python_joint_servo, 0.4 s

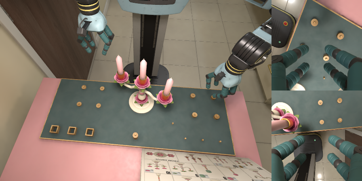R joints 99 58 -77 129 -81 100 -14, 378 -181 260, 14 0 -99, -8 -100 -1, 38, tips 18 -27 131, 19 27 131, -19 28 131, -19 -28 131. L joints 81 65 -81 111 87 -92 -108, 445 274 143, 0 0 -100, 90 44 0, 26, tips 19 21 131, 19 -21 131, -19 -21 131, -19 21 131. Torso joints 682. Base. Camera 783 -6 696, -48 -5 -87, -9 100 -1
right.servo_j([1.730, 1.020, -1.343, 2.251, -1.406, 1.752, -0.237])
right.gripper.move(0.038)
right.move_thumb(0.018, -0.027, 0.131)
right.move_index(0.019, 0.027, 0.131)
right.move_middle(-0.019, 0.028, 0.131)
right.move_ring(-0.019, -0.028, 0.131)
left.servo_j([1.415, 1.131, -1.410, 1.937, 1.514, -1.611, -1.881])
left.gripper.move(0.026)
left.move_thumb(0.019, 0.021, 0.131)
left.move_index(0.019, -0.021, 0.131)
left.move_middle(-0.019, -0.021, 0.131)
left.move_ring(-0.019, 0.021, 0.131)
torso.move(0.682)
base.move(0.000, 0.000, 0.000)

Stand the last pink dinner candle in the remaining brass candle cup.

right.servo_j([1.563, 1.086, -1.452, 2.050, -1.549, 1.658, -0.522])
right.move_middle(-0.019, 0.027, 0.131)
right.move_ring(-0.019, -0.027, 0.131)
left.servo_j([1.415, 1.131, -1.410, 1.938, 1.513, -1.612, -1.880])
left.move_middle(-0.019, -0.022, 0.131)
